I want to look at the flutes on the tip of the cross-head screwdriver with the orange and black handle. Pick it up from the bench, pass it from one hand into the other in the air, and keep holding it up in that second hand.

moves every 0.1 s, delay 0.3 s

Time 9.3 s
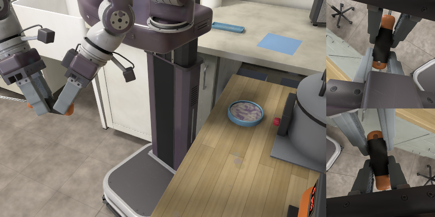C539 R430607379537587468498466406030e420516453 L437604379442576470498535594041e481494415

L505493504
L511486505500500500507
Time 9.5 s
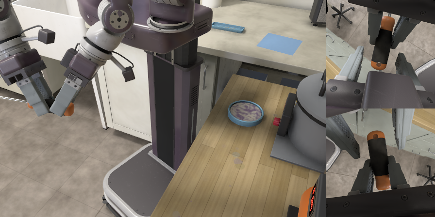C539 R430607379536587467498466406030e420516453 L437604379442576470498535594064e481494415

L519478506e521486521
L526474505500500500523e526484527
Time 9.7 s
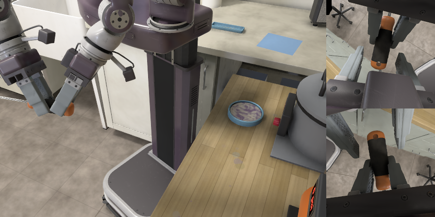C539 R430607379536587467498466406030e420516453 L438603379442576471498535594064e481494415

L532473500e527486528
L535473495e524488524
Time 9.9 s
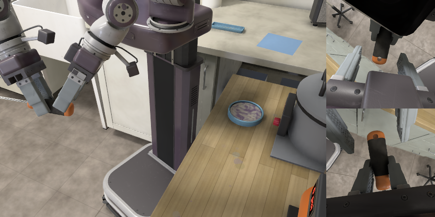C539 R430607379537587467498466406030e420516453 L441600380442576471498535594071e484492417

L534478491e519492517
L528484489e513496509
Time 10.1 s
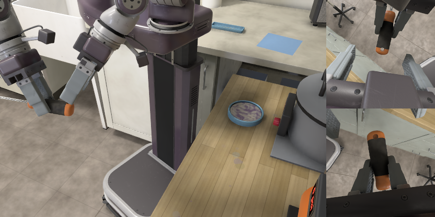C539 R431607379536587467498466406030e420516454 L447594380442576471498535594094e489488424

L521490490e508499503
L515493493e505499500
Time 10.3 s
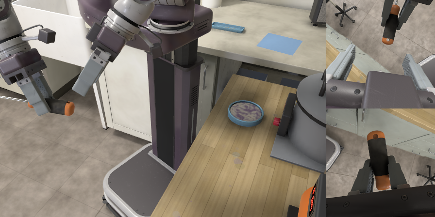C539 R431607379536587467498466406030e420516454 L455588379442576471498535594094e495486429

L508496497e503499499
Le501500499
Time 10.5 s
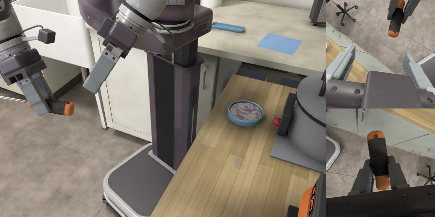C539 R431607379536587467498466406030e420516454 L460586376442576471498535594094e498485431

hold
hold
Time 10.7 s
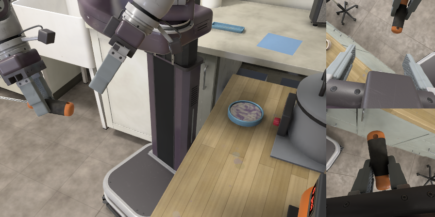C539 R430607379536587467498466406030e420516454 L463585375442576471498535594094e499484432

hold
hold
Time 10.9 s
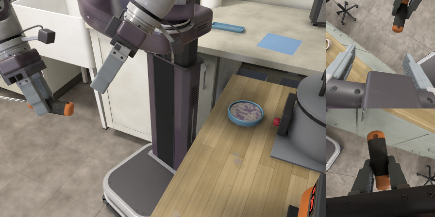C539 R430607379536587467498466406030e420516454 L463585375442576471498535594094e499484431

hold
hold
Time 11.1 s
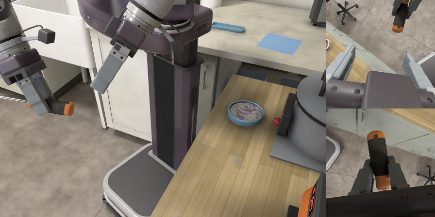C539 R430607379536587467498466406030e420516454 L463585375442576471498535594094e499484431

hold
hold
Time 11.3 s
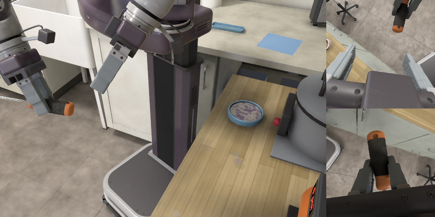C539 R430607379536587467498466406030e420516454 L463585374442576471498535594094e499484432

hold
hold
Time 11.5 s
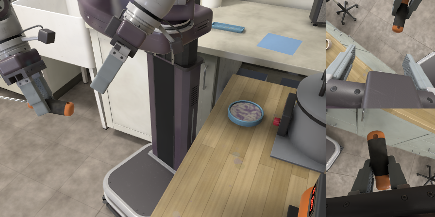C539 R430607379536587467498466406030e420516454 L463585374442576471498535594094e499484432

done
